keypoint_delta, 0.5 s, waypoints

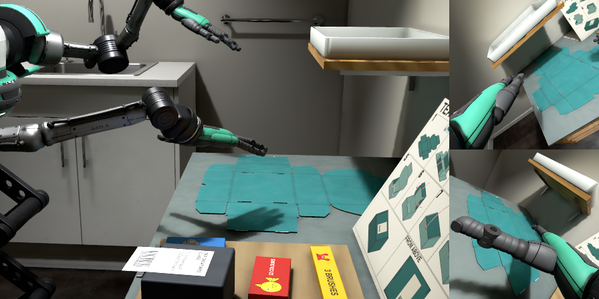R -6 352 1088, 20 97 17, 73 -26 63, 96, tips 123 4 34, 27 143 97, 5 154 102, -17 145 97, -40 121 88. L -69 160 1517, 5 100 0, -99 5 10, 30, tips 55 -104 75, 27 -143 97, 5 -153 102, -17 -144 98, -39 -121 88. Base. Camera 1245, 0 26 97, 100 -1 0

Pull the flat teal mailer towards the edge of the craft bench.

R508551499499500500500500500t499496498i500500500m500500500r500500501l500502497 L489570403539503496536488490t500500500i500500500m500500500r500500500l500498497 B500500500
